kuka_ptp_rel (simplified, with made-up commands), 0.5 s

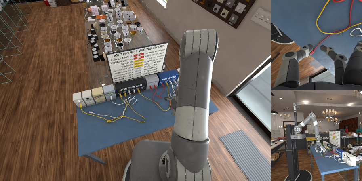R joints -2 47 -15 124 53 12 -49, 489 -107 87, 8 -6 -100, 95 -30 9, 22, tips 0 -24 176, 30 125 157, 0 21 177, -30 125 157. Torso joints 931. Base. Head 5 54. Camera 13 163 970, 58 5 -81, 9 -100 0

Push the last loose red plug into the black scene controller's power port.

PTP_REL {A1 -0.86, A2 6.08, A3 -11.10, A4 -4.03, A5 -1.43, A6 15.54, A7 15.63}
GRIP(22.5)
